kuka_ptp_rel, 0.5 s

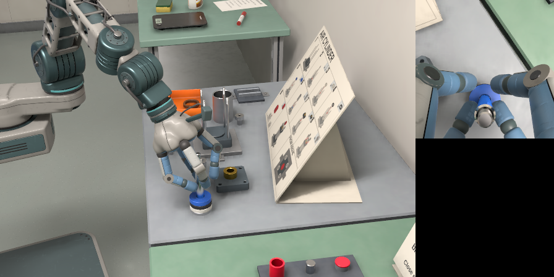R joints 16 61 31 89 -17 33 117, 427 -550 82, 34 -35 -87, -94 -4 -34, 30, tips 0 -26 156, 23 0 155, 0 23 155, -24 0 155. Torso joints 524. Base. Camera 98 -1490 767, 30 81 -51, 93 -37 -4

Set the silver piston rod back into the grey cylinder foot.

PTP_REL {A1 11.26, A2 -19.66, A3 9.36, A4 -24.05, A5 8.91, A6 32.87, A7 2.95}
GRIP(33.4)
SET_thumb({thumb_x 0.0, thumb_y 2.5, thumb_z -0.5})
SET_index({index_x -3.6, index_y 0.0, index_z -0.5})
SET_middle({middle_x 0.0, middle_y -3.6, middle_z 0.0})
SET_ring({ring_x 3.2, ring_y 0.0, ring_z -0.1})
